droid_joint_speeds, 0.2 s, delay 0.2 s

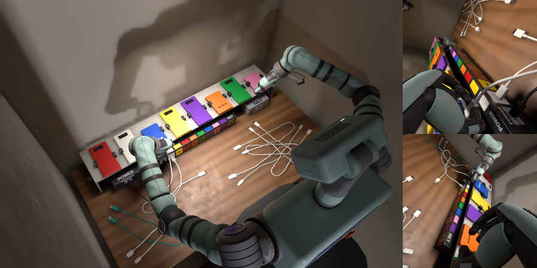R joints 46 64 -31 93 123 -86 -23, 498 -267 1043, 9 -2 -100, 26 97 0, 11, tips 14 22 90, 14 56 91, 5 37 63. L joints 42 20 -8 67 89 -96 -55, 568 167 896, 28 -2 -96, 2 100 -2, 3, tips 16 -28 90, 15 -49 91, 5 -38 53. Torso joints 317. Base. Camera -61 446 2074, 44 -32 -84, -56 -83 2

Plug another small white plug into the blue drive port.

[0.00, 0.00, 0.00, 0.00, 0.00, 0.00, 0.00, 0.86, 0.000, 0.000, 0.000, 0.000, 0.000, 0.000, 0.000, 0.000, 0.000, 0.00, 0.00, 0.00, 0.00, 0.00, 0.00, 0.00, 0.99, 0.001, -0.015, -0.010, 0.005, 0.011, -0.010, 0.000, 0.000, 0.000, 0.000, 0.000, 0.000, 0.00]
